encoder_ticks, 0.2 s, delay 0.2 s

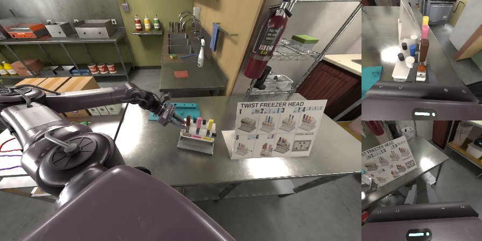R joints 163 1 109 119 72 18 -35, 431 -445 407, 74 20 -64, 25 -97 0, 24. L joints 85 102 -101 116 -35 35 -129, 423 308 179, 38 -74 -56, -89 -46 1, 22. Torso joints 820. Base. Head 41 47. Camera 113 53 640, 51 45 -73, 65 -76 0
3905,2056,3285,3400,2873,2249,1647,24,3012,3213,901,3362,1649,2451,580,22,820,0,0,2048,2513,2583

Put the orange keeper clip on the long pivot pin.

3905,2056,3285,3401,2873,2249,1646,24,3011,3217,904,3361,1644,2457,577,37,820,0,0,2048,2512,2583
